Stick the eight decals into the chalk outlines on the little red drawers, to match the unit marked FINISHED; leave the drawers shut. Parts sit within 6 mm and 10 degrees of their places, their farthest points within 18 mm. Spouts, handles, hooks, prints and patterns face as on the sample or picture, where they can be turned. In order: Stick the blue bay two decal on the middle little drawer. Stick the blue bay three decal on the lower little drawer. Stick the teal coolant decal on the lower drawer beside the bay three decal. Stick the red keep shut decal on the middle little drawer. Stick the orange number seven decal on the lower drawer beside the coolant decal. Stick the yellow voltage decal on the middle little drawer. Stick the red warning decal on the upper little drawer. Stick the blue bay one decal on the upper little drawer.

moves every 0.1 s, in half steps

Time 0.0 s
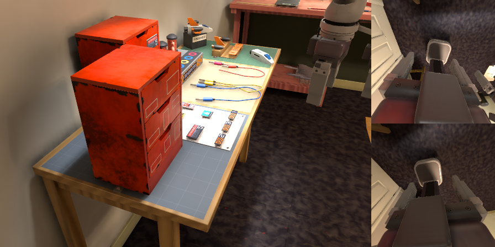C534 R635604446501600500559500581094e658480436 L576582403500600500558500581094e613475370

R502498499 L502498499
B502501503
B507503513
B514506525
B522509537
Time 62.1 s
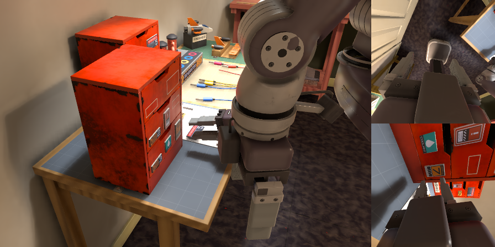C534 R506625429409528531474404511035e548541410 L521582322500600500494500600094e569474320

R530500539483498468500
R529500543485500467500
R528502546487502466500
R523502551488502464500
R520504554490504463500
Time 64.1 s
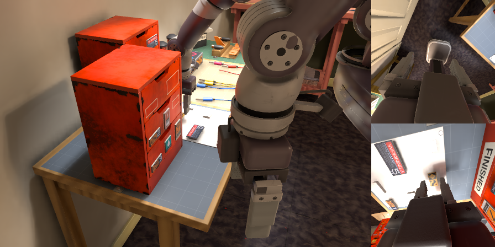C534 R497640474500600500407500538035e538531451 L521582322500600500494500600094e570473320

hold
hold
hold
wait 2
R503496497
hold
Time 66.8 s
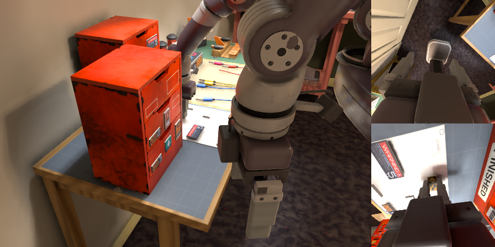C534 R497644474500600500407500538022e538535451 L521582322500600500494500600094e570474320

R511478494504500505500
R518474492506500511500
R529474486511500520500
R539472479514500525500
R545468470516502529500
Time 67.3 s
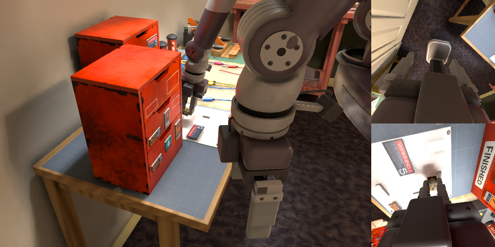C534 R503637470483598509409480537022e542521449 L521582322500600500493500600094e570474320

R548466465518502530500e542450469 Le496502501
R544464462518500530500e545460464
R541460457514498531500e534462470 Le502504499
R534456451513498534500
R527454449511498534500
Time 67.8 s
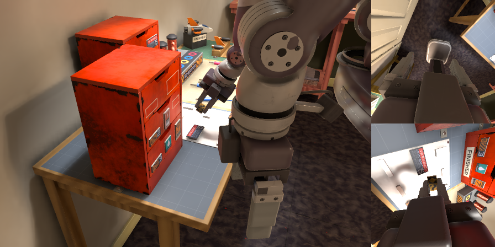C534 R514626458454586523420449532022e553509440 L521582322500600500494500600094e570474320

R519452448509498533500
R509452444505498534500
R502452442506498536500
R496454442506496536500
R488456445506496536500
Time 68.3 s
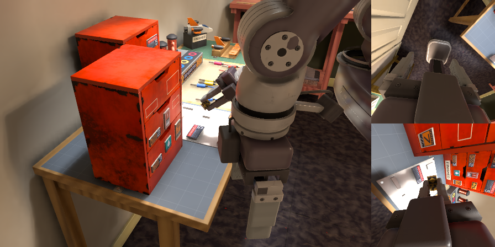C534 R516613443429565526440424526022e557506429 L521582322500600500494500600094e570474320

R482458445508496537500
R477462449512500536500
R474466452513502534500
R473472456517502532500
R472478461519504532500
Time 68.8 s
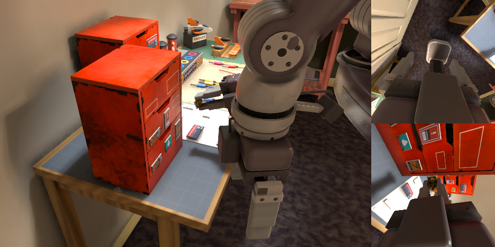C534 R509604430413536533468407515022e555513412 L521582322500600500494500600094e570474320

R472482467519504532500
R476486472516504530500
R479490480514502531500
R482494485512500530500
R488496489509500522500
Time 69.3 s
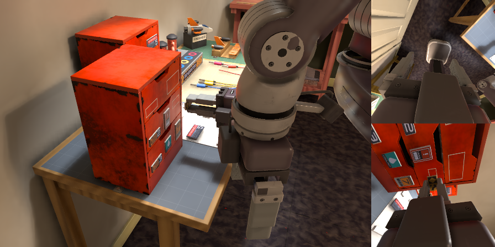C534 R502601424408505538496400502022e552529401 L521582322499600500494500600094e570474320

R494498494506500513500
R499498496502500506500
R502498499
hold
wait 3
R503500501501500502500
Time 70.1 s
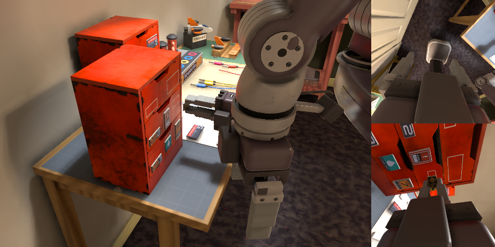C534 R502601423408501538500400501022e552533400 L521582322500600500494500600094e570474320

hold
hold
hold
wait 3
R493498504500498500509
R484498508500496500500
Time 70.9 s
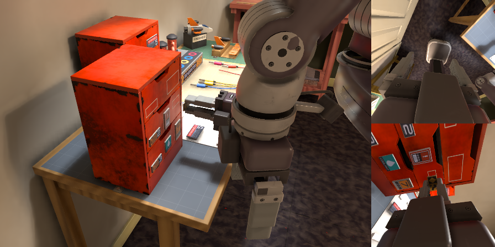C534 R501602424407500538500400500022e551533401 L521582322500600500494500600094e570474320

R477498512500494500500
R473498513501494502500
R478498509
R489498504
R492498503
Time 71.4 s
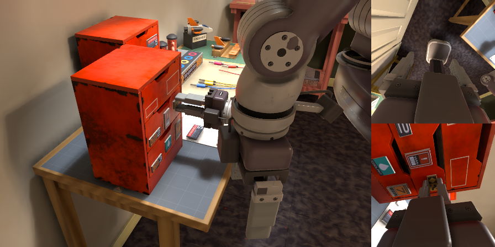C534 R495602426406499534501400500022e549534406 L521582322500600500494500600094e570474320

R495498504
R493498504
hold
hold
R493498504500500500510
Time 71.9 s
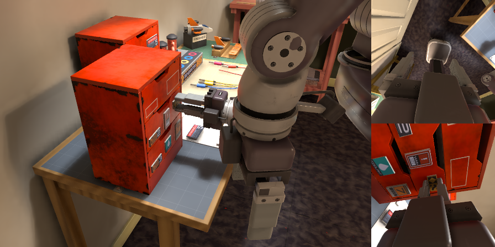C534 R495602426406499534501400500022e549534406 L522582322499600500494500600094e570474320

R493498504500500500509
hold
hold
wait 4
R502498499
R513498496500500500500
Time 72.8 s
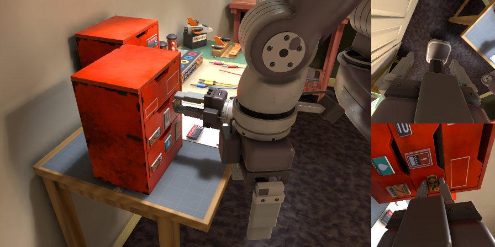C534 R494602426406500534501400500031e549533406 L521582322500600500494500600094e570474320

R529498493499500496500
R539498491497500491500
R539500496494500483500
R532502506489500474519
R526504515486498469500
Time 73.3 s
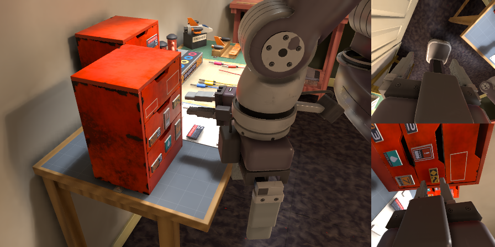C534 R503602426407514534487401505049e552525405 L522582322500600500494500600094e570474320

R524508522485498467500
R523514524483498468500
R523518526481498468500
R524522528483498468500
R523526530485498467500
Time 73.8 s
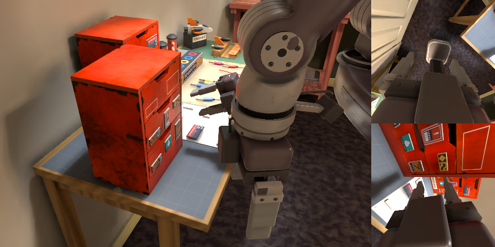C534 R509607432416547527457412520050e555511416 L521582322500600500494500600094e570474320

R519530532485498467500
R514534531486500465500
R513540532488502464500
R510542530488502464500
R506542530490504463500
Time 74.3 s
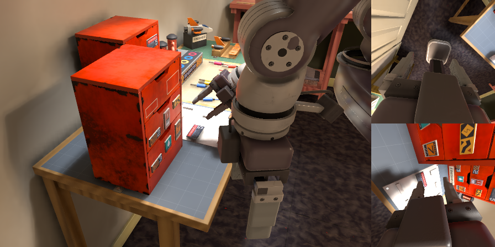C534 R513618441436575519431434530050e555505428 L521582322500600500494500600094e570474320

R502542527490504463500
R501542523490502463500
R499542521491500465500
R496538518489500466500
R494534515488500464500
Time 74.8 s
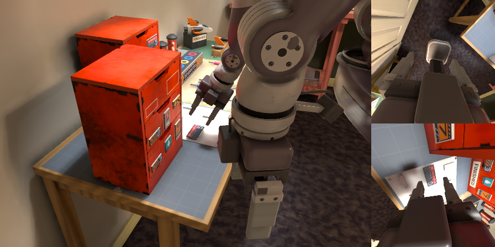C534 R512630448466593512414464536050e549508434 L521582322499600500494500600094e570474320

R494532513488500464500
R494528508487500466500
R496524506488500470500
R497520503489500474500
R498516501494500483500
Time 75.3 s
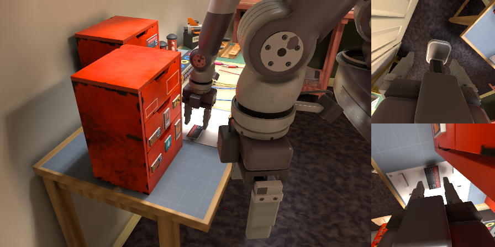C534 R510638450496600501407496538050e541517438 L521582322499600500494500600094e570474320

R500512500497500491500
hold
R502500499
hold
hold
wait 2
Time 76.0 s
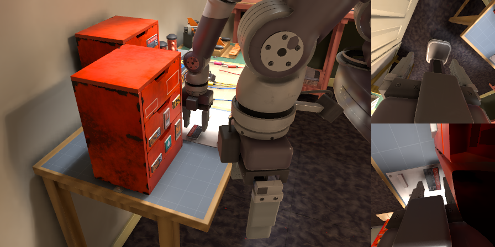C534 R509640451500600500407500538050e540520439 L521582322500600500494500600094e570474320

R501496497
hold
hold
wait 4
R502504499
R502510499
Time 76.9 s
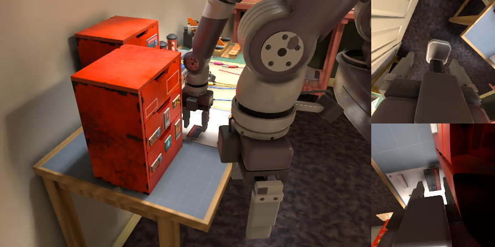C534 R509641450500600500407500538050e540520439 L521582322500600500494500600094e570474320

R502514499
R502516499
R502512499
R502506499
hold
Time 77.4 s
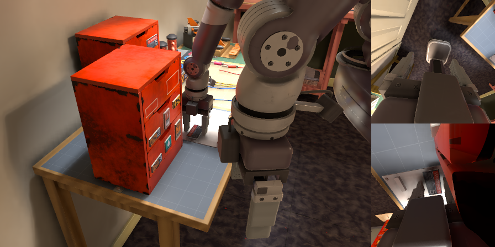C534 R509644451500600500407500538050e539524439 L521582322500600500494500600094e570474320

hold
R502498499500502500479
hold
hold
hold
hold
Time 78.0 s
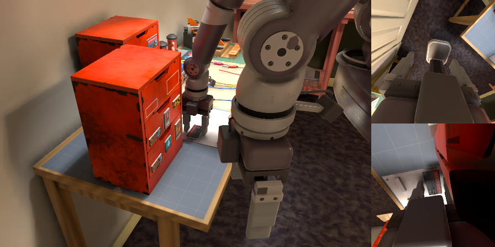C534 R509644451500600500408500538050e539524439 L521582322500600500494500600094e570474320

hold
hold
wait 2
R502490499501500502490
R504482499501500504500
R506474498504500511500
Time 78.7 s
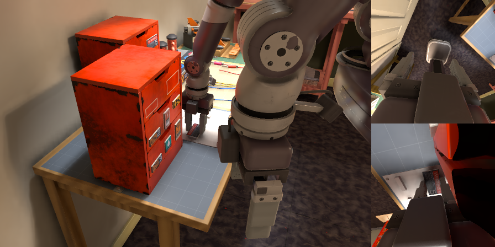C534 R509642451499600500408499538037e539522439 L521582322500600500494500600094e570474320

R509472495508500518500
R510468492511500526500
R511464490513500532500
R513458487513500534500
R511452484511500534500
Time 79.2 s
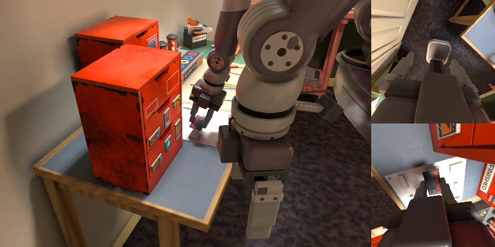C534 R512633449473596510412471537037e547511435 L521582322500600500494500600094e570474320

R510446478512500536500
R506438475510498537500
R505432471510498537500
R502428468508500537500
R499426465508500537500
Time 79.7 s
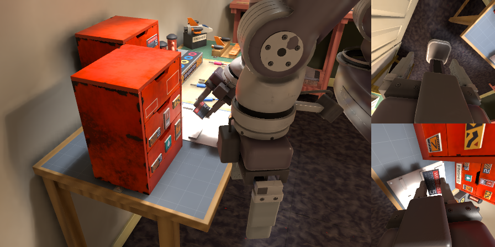C534 R513616441442579518427440532037e556501428 L521582322500600500494500600094e570474320

R496426463510498537500
R491426461512498536500
R487430460514500535500
R486438463516502535500
R482444464518504534500
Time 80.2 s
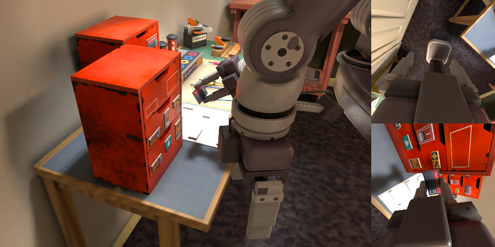C534 R511597431420553526452416523037e562497415 L521582322500600500494500600094e570474320

R479452467518506534500
R477460470519506532500
R476468472519504532500
R477476474519504534500
R480486479518504534500
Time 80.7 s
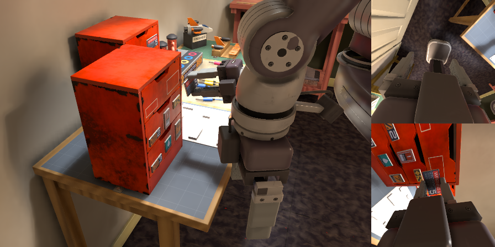C534 R504587423409521537481402508037e559506402 L521582322500600500494500600094e570474320

R482492485514502531500
R488494489509500522500
R494496496505498515500
R499498498503498508500
hold
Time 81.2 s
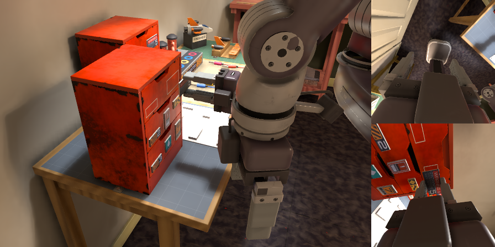C534 R501585420407500538500400500037e556517398 L521582322500600500494500600094e570474320

hold
hold
hold
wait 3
R493498504501500502509
R484498508501498502500
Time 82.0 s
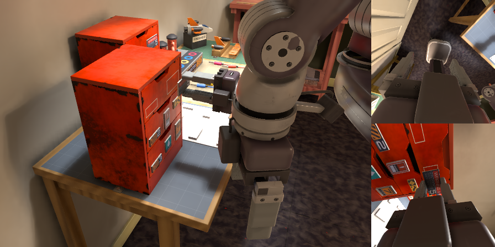C534 R499585421407500538501400500037e555517399 L521582322500600500494500600094e570474320

R476498510500496500500
R473498513500494500500
R478498511
R487498506
R492498503
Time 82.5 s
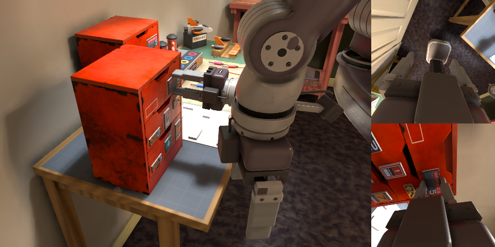C534 R493585423406500535501400500038e553517403 L521582322500600500494500600094e570474320

R494498502
R492498503
hold
hold
R492498503500500500510
R492498503500500500509
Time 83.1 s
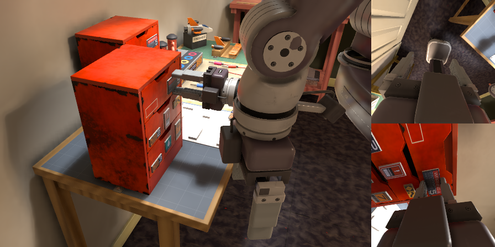C534 R493585423406500535501400500047e552517404 L522582322499600500494500600094e570474320

hold
hold
hold
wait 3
R504498499
R513498496
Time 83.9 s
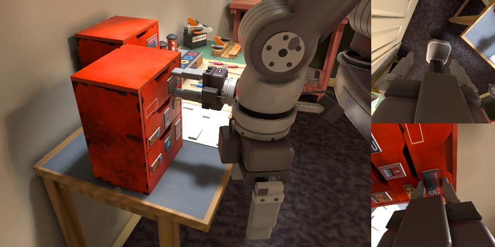C534 R493585423406500535500400500046e553517403 L521582322500600500494500600094e570474320

R529500493497500497500
R542498493495500491500
R542500499494500481500
R535504512491498472488
R533510525486498469500
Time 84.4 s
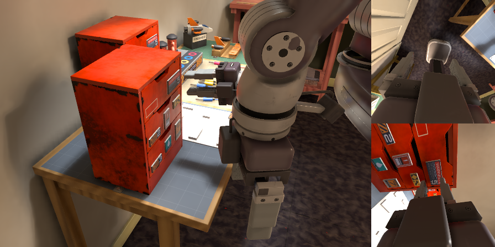C534 R503587424408519534483402507034e557509403 L522582322500600500494500600094e570474320

R537516536483498468500
R544524544484498465500
R551532553484498465500
R555540560486500465500
R555548566488502464500
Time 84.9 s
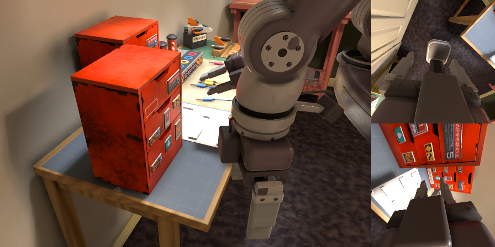C534 R516596438419552527452415520034e563497419 L521582322500600500494500600094e570474320

R557554572493504465500
R558558574496506463500
R555560572498508463500
R555562570500510462500
R552562567500510460500
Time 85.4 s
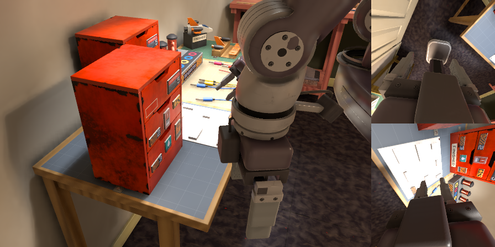C534 R531613457444577529427437527034e565498438 L521582322500600500494500600094e570474320

R546560563496508461500
R542560556494506462500
R536558551490506463500
R530552545485504467500
R525548536481502468500
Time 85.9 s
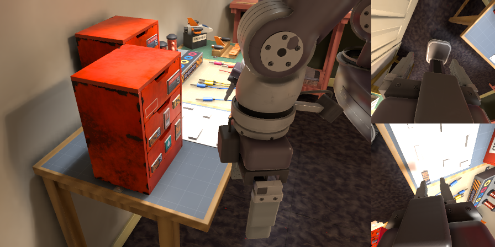C534 R541629472475594521412468534034e563505452 L521582322500600500494500600094e570474320

R519542525479500469500
R512534517476500472500e477526539 Le500498500
R508526512479502475500e461520549 Le498502501
R506524506481502481500e461518547 Le500502500
R503518501487500487500e476518529 Le500502500
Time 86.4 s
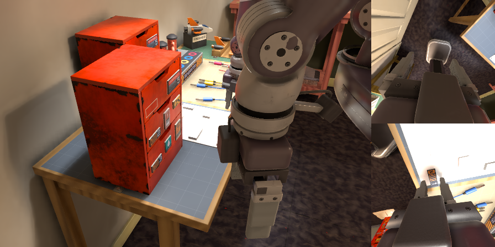C534 R543638476498600502408497538034e556512463 L521582322500600500494500600094e570474320

R502512499492500494500e489516512
hold
R502500499500500500500
hold
hold
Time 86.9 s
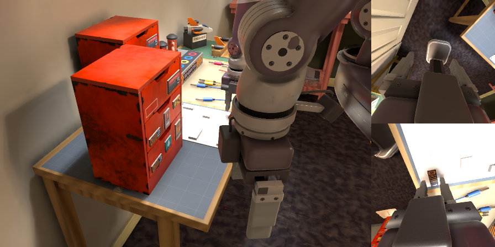C534 R544640476500600499408500538034e554514465 L521582322500600500493500600094e570474320

hold
hold
hold
R501502496
R501508496
R499514496
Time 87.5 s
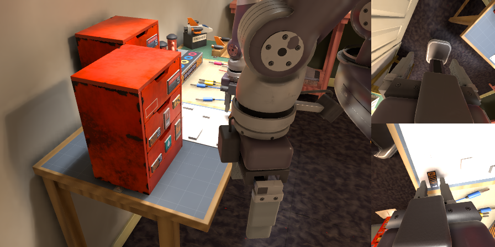C534 R543641476500600500408500538034e554515465 L521582322500600500494500600094e570474320

R501516497
R501512497
R501506497
hold
R502498499
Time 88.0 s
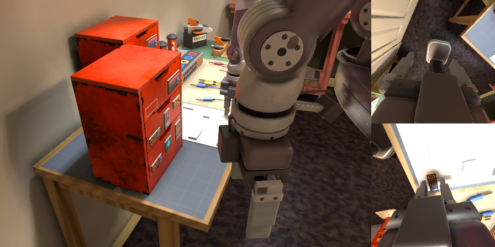C534 R543644476500600500408500538034e553518466 L521582322500600500494500600094e570474320

R502498499500500500479
hold
hold
hold
hold
R501490497
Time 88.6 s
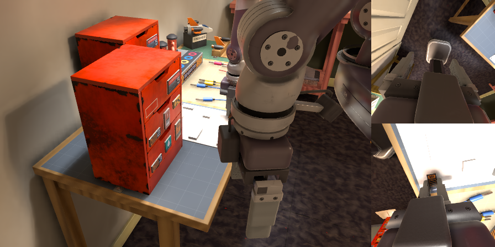C534 R543644476500600500408500538021e553518466 L521582322500600500494500600094e570474320

R501484497503500503490
R503476497509500508500
R501470496514500512500
R496470489519500519500
R494468481521500525500
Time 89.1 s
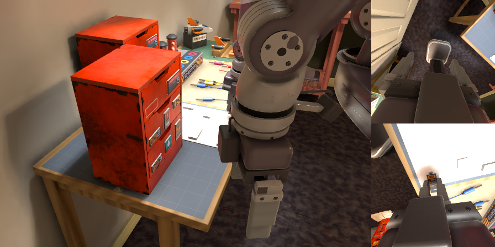C534 R542638475490599510408487538021e554512463 L521582322500600500494500600094e570474320

R488462470522500529500
R481458460520498529500
R474452447516498530500
R467448437513498534500
R462446428507496535500
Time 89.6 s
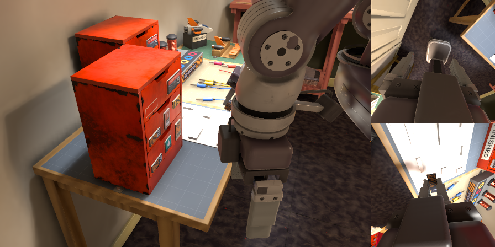C534 R536626463463589526416456532021e552505451 L521582322500600500493500600094e570474320

R457446421501494535500
R456446418499494534500
R455448416496494533500
R453450414495494531500
R451450415495494531500
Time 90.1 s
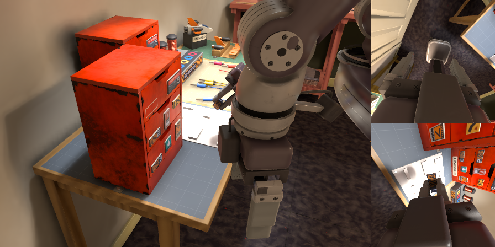C534 R524611441437574524432432529021e548501430 L521582322500600500494500600094e570474320

R451452415497494530500
R449452416501496527500
R449454416504498526500
R450456418507500527500
R450458419511502528500
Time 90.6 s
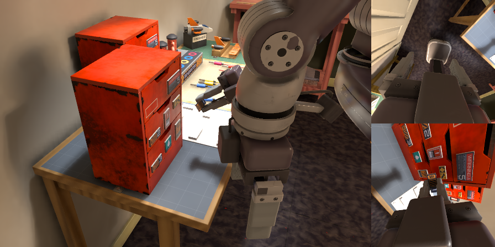C534 R509599418419554523452416526021e548499402 L521582322500600500494500600094e570474320

R451460421515504527500
R453464427519506525500
R455468435521508527500
R458474444520506529500
R462480456518504530500
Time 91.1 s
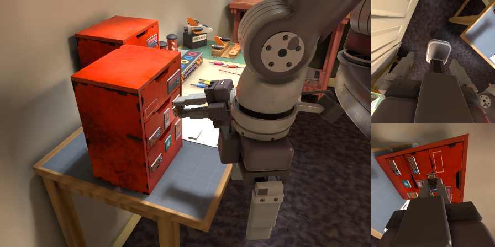C534 R496590399410526535476404511021e551506379 L521582322500600500494500600094e570474320

R469486470516502530500
R478492478514502529500
R487496487509500522500
R494498496505498515500
R497498499503498508500
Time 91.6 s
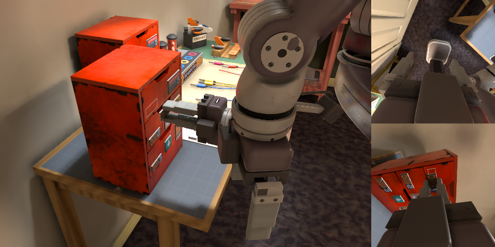C534 R489588393407501538499400501021e548519373 L521582322500600500494500600094e570474320

hold
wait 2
R503498501
R503498503
R501498504
hold
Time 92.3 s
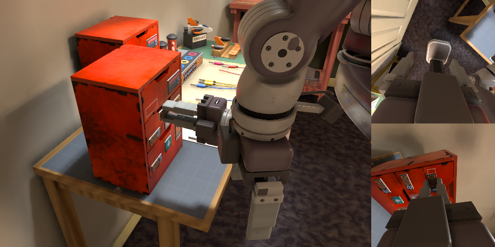C534 R489588393407500538500400500021e548519374 L521582322500600500494500600094e570474320

hold
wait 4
R493498504501500502509
R484498509
R475498513500498500500
R471498514
